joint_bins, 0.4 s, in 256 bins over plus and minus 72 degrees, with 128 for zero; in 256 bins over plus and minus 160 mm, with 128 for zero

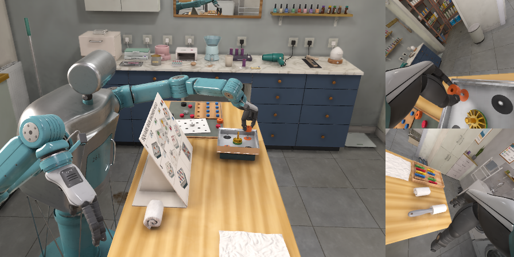R joints 147 84 -84 95 -106 105 -148, 466 -553 1072, 0 0 -100, 87 -50 0, 96, tips 15 -12 123, 21 106 124, 4 106 125. L joints 118 28 -89 56 57 -94 78, 731 326 936, 0 0 -100, -58 -81 0, 16, tips 15 -25 124, 15 -68 125, 6 -45 65. Torso joints 136. Base. Camera 836 -1047 1588, -23 87 -44, 97 26 1

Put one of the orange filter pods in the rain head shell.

128 128 128 128 128 128 128 255 128 128 128 128 128 128 128 128 128 127 128 128 128 128 129 128 1 128 128 128 128 128 128 128 128 128 128 128 128 128
